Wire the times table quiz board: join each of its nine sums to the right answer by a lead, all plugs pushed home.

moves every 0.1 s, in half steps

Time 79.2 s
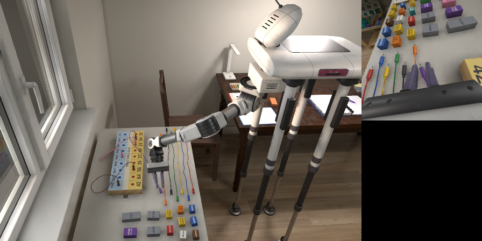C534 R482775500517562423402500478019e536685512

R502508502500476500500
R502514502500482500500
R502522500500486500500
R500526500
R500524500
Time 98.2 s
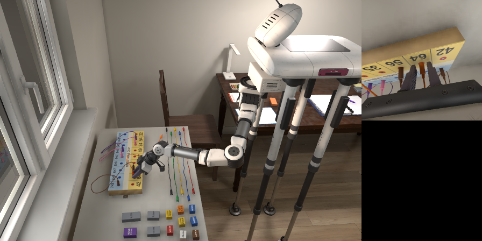C534 R446772517438578494508499400026e569717498

R520472504
R543442510501496496500
R558422525503482478500e502446482
R559422546508468457500e456426494
R555434568512460445500e422424511
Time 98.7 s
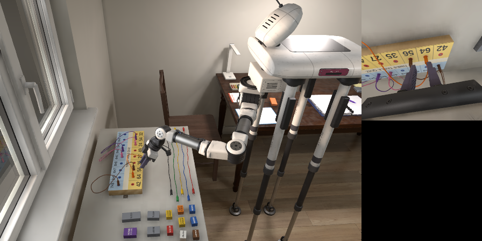C534 R457756524455589489524500403026e568707495

R550450581517456444500e408442529
R543462594520456445500e405464542
R538472607524456446500e407480551
R535484618530456447500e416500555
R531494626534456450500e428518556
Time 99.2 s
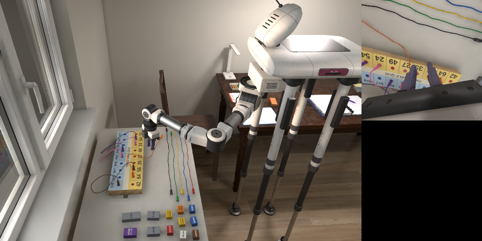C534 R467749551502600503560501420026e546699505

R530504634537456453500e440536556
R528512641538456457500e456548552
R523522644541458462500e471564549
R521532644544460467500e486578544
R518542641545460473500e501590539
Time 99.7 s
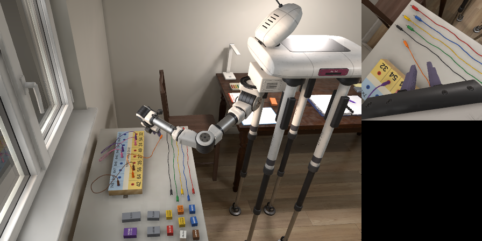C534 R473754588526586544586500448026e536713518

R515552635544462477500e516598538
R513568624543464481500e528604539
R509578607540466484500e538602539
R506578573529476490500e538582533
R501568539517486496500e529556525
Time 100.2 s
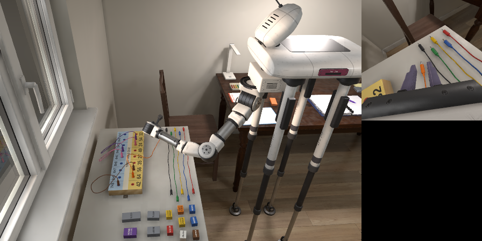C534 R475772614522563574596499473026e542737528

R501542515508492500500
R499516504
hold
R500500500
R500502500500500500492
R501512506
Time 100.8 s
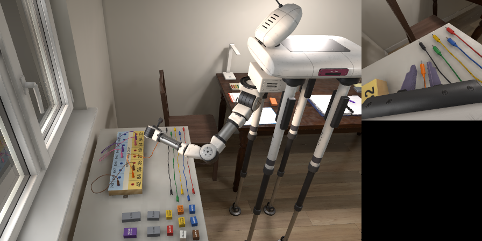C534 R475776615519561577597500476026e544741530

R500520510
R500526510
R501526506
R501522504
R500516502
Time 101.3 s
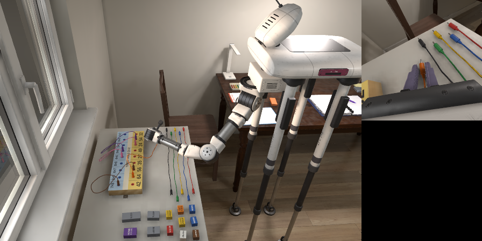C534 R475782617520561577597500475018e545743533

hold
hold
R500500500
R500500500500500502482
hold
hold
